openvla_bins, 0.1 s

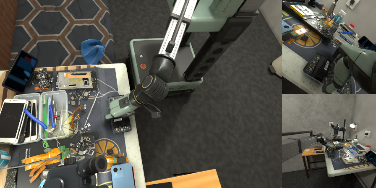R -86 95 745, -14 42 90, -96 16 -23, 35, tips 15 13 113, 16 81 113, 6 44 63, -10 43 56. Camera 725, 14 -42 -90

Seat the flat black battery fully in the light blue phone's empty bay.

128 128 129 128 128 128 54 128 128 128 128 128 128 128 128 128 128 128 128
